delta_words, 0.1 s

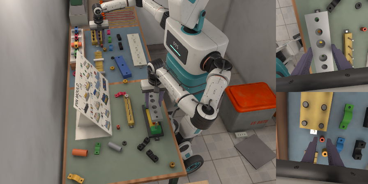R -269 1063 1505, 0 100 0, 99 0 17, 28. L 80 970 826, 0 100 0, -99 0 -16, 56. Base. Camera 1110, 0 73 69, 100 0 0

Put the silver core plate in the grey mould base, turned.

R right 1 down 11 L down 6 tipaway 0 close 10 B500500500
